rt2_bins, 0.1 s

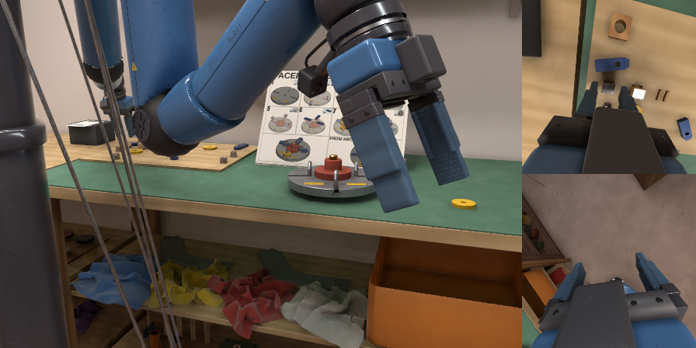R 197 -576 224, 14 -43 -89, -95 -31 0, 94. L 243 756 63, 19 17 -97, 67 -74 0, 40. Base. Camera -117 -852 337, 46 85 -26, 88 -48 -1

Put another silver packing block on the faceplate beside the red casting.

0 128 128 128 128 128 128 0 128 128 125 128 128 127 147 128 128 128
